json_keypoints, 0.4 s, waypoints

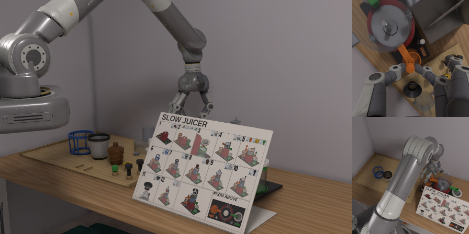R 629 227 209, 0 -10 -100, -100 7 0, 18, tips 0 -22 175, 30 95 176, 0 19 177, -30 95 176. Base. Camera 63 -1300 595, 30 93 -22, 95 -31 -2
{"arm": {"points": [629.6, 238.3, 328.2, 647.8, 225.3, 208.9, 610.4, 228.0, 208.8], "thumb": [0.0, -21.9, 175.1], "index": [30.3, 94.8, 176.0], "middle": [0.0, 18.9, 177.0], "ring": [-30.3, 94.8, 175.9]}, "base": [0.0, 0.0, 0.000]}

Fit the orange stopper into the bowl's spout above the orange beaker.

{"arm": {"points": [631.2, 244.3, 323.8, 640.8, 227.8, 204.7, 617.9, 229.5, 204.9], "thumb": [0.0, -9.5, 170.9], "index": [30.3, 94.5, 176.1], "middle": [0.0, -1.0, 168.9], "ring": [-30.3, 94.5, 176.0]}}
